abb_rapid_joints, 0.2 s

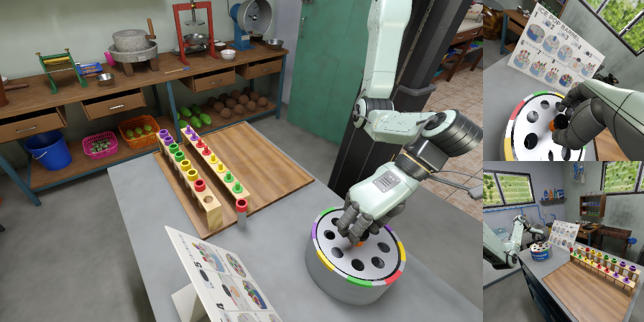R joints -59 20 100 -34 -101 53, 453 425 161, 0 0 -100, 99 -11 0, 41, tips 20 27 149, 31 86 150, 8 87 150, -13 50 71. Torso joints 773. Camera 840 595 648, -32 -69 -65, -90 43 0
MoveAbsJ [-59.2,19.8,100.3,-33.8,-100.9,53.2], vmax, fine, tool0;
g_MoveTo 40.9;
Set_thumb [19.6,26.5,148.9];
Set_index [30.8,85.8,150.2];
Set_middle [8.0,87.4,150.1];
Set_ring [-13.3,50.2,70.9];
Set_torso [773.0];

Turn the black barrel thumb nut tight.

MoveAbsJ [-56.2,16.3,105.6,-25.3,-93.8,37.0], vmax, fine, tool0;
g_MoveTo 40.5;
Set_thumb [19.5,25.7,148.8];
Set_index [30.8,86.5,150.2];
Set_middle [8.0,87.1,150.2];
Set_ring [-13.3,48.3,77.8];
